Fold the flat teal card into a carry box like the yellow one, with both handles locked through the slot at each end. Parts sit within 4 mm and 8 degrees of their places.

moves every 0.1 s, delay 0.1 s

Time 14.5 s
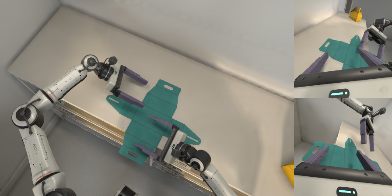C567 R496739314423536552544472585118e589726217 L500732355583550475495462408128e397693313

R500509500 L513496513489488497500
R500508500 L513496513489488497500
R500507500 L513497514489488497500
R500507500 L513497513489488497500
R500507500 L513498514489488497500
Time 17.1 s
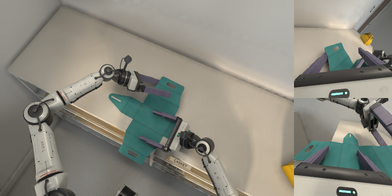C567 R500746323417536543547500589118e582729223 L521732359592538490519435426128e404694316

L497472476511513506500
L492482478511513506500
L489487480512513505500
L488491479512513505500
L488494479512513505500
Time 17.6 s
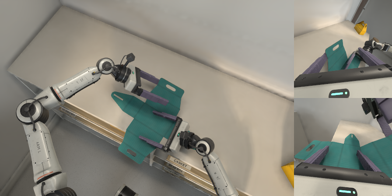C567 R500746323417536543547500589118e582730223 L517720347584551479505454411128e401686315

L488496479512514504500
L489498479511514504500
L490501479511513505500
L493503479511513505500
L495504479511514505500
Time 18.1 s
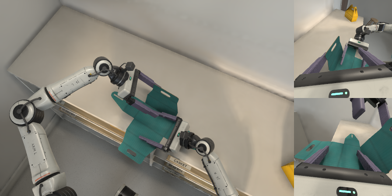C567 R500746323417536543547500589118e582730223 L511718336573563473485476404128e399683313

L498504478510515504500e504491500
L500505477510514504500e504491500
L502504475510514504500
L503504473510515504500
L501505469510514502500
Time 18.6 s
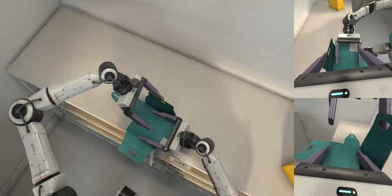C567 R500746323417536543547500589118e582730223 L510721323560574469461493408128e402679314

R501506500 L495508466509513500500
L487518467507512497500
L481527471505511494500
L476521474503511490500
L473510477503512488500
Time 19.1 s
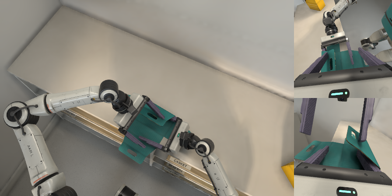C567 R500746322417535544547500588118e582730223 L504729306557576468441510420128e390686309

L467503478504512487500
L465500480504510488500
L478499488502506493500
L493500496
hold
